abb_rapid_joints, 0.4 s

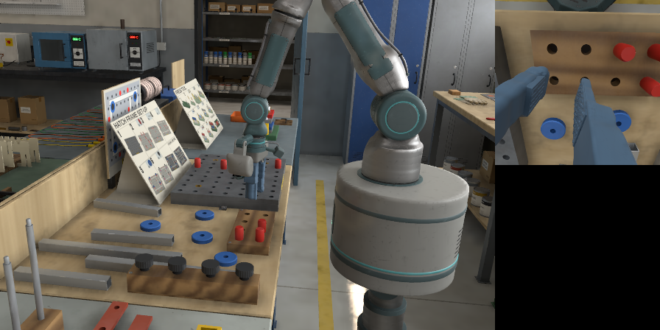R joints -20 27 135 -3 17 20, 386 123 107, 1 -1 -100, -4 100 -1, 34. Torso joints 254. Base. Camera -126 1266 598, 40 -86 -31, -90 -43 2
MoveAbsJ [-19.7,27.5,135.0,-2.8,17.1,20.1], vmax, fine, tool0;
g_MoveTo 34.3;
Set_torso [253.8];
Set_base [0.0,0.0,0.0];

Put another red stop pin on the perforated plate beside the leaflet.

MoveAbsJ [-32.5,27.7,138.1,-0.8,14.0,30.8], vmax, fine, tool0;
